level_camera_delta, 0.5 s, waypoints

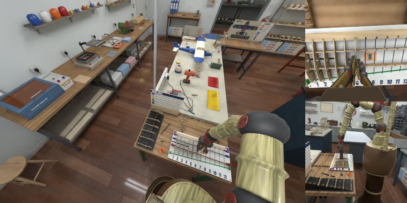R 400 975 251, -2 100 -6, 94 0 -34, 2. Base. Camera 1040, 0 78 62, 100 0 0

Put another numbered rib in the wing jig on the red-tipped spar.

R501511501501500500498 B500500500
